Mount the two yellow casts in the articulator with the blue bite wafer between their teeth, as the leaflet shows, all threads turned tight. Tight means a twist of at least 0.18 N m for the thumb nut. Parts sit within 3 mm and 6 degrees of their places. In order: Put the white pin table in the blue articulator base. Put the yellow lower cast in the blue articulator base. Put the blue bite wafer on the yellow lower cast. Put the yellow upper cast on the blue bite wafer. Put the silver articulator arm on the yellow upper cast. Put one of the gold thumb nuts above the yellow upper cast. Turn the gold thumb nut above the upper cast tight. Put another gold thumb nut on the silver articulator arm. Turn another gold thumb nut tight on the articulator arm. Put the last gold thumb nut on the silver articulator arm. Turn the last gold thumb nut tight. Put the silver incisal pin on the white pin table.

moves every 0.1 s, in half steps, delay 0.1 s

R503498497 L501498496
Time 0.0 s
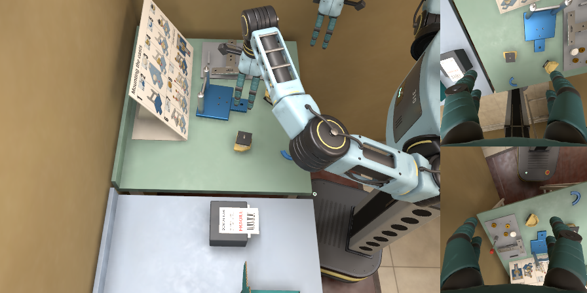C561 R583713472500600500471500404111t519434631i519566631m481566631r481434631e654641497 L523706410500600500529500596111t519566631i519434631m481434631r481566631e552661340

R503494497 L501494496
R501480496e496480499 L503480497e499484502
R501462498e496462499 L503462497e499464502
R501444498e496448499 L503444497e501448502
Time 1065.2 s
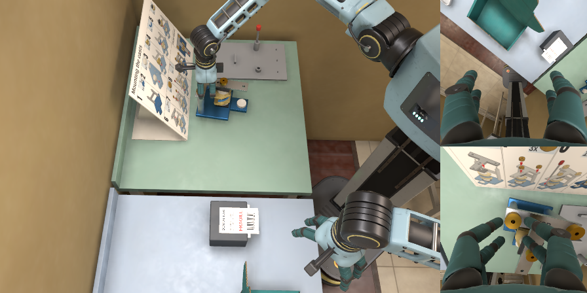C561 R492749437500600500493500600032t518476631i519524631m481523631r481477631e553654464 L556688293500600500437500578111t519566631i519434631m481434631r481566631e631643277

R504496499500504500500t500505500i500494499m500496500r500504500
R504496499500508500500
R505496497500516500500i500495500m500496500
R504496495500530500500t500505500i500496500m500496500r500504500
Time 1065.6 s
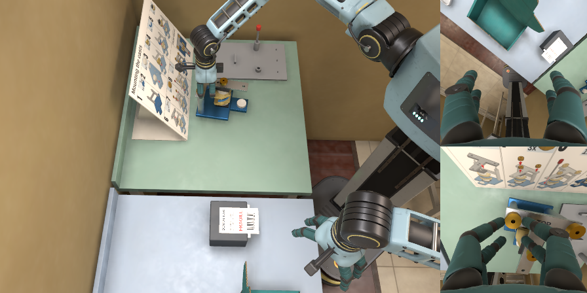C561 R492749437500600500496500600024t518480631i519520631m481521631r481480631e553654464 L556688293500600500437500578111t519566631i519434631m481434631r481566631e631643277

R503498490502556501500t500499500i500496500m500496500r500504500
R502498486502582501500i500501500m500496500r500504500
R500498485500600500500t500502499i500497499m500499500r500501500
R496498484499606502500t500508498i500491497m500494498r500506498
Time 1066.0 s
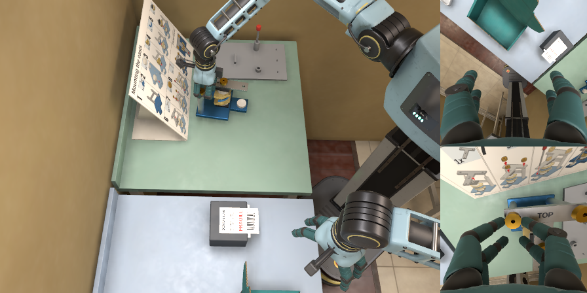C561 R492749436500600501531499595024t518479631i519520631m481516631r481484631e553655464 L556688293500600500437500578111t519566631i519434631m481434631r481566631e631643277

R494498486499606502500t500512496i500484494m500488495r500512495
R491498489500604500500t501513496i500483494m500486495r500513495
R490498493500604500500i500483494r500510496
R489498495500604500500m500495498
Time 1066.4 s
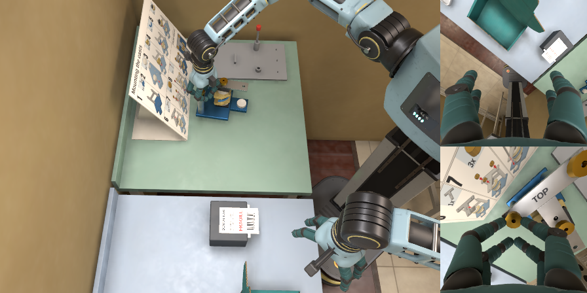C561 R490749433501600500586500552020t518482631i519518631m481506627r481493627e552661464 L556688293500600500437500578111t519566631i519434631m481434631r481566631e631643277

R489498497500604500500
R490498499500596500500
R495498503500566500500
R501498502502534501500
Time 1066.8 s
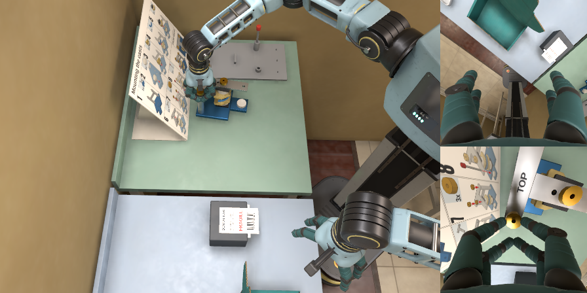C561 R487749432501600500600499498020t519482631i519518631m481506627r481493627e553670465 L556688293500600500437500578111t519566631i519434631m481434631r481566631e631643277

hold
hold
hold
R506498502499506502500t500514495i500479491m500493496r500508496
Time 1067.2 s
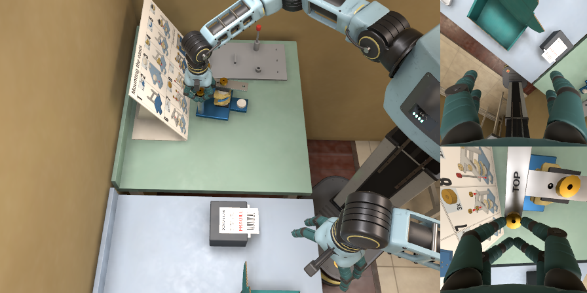C561 R487749432501600500600499493020t519482631i519518631m481506627r481493627e553671465 L556688293500600500437500578111t519566631i519434631m481434631r481566631e631643277

R503498503499516502500t500522490i500468483m500482489r500518489
R501496502500528500500t500526488i500463478m500477485r500523485
R499496504500538500500t500527487i500462477m500477484r500523484
R499496504500550500500r500523485
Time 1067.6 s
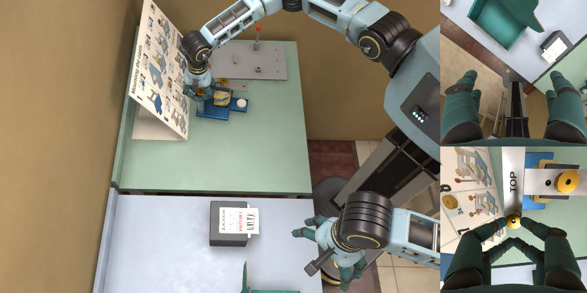C561 R487749432501600500598499479018t518483630i519517631m481505626r481495626e553672465 L556688293500600500437500578111t519566631i519434631m481434631r481566631e631643277

R496496505500560500500
R498496508500566500500
R498496508500568500500
R500496508502560501500
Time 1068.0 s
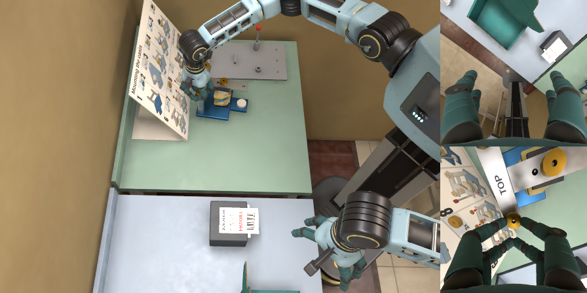C561 R485749433501600499583499444018t518483630i519518631m481505626r481495626e553675464 L556688293500600500437500578111t519566631i519434631m481434631r481566631e631643277

R500496506502548501500
R502496507500540500500
R502496507500538500500
R502496507499538502500
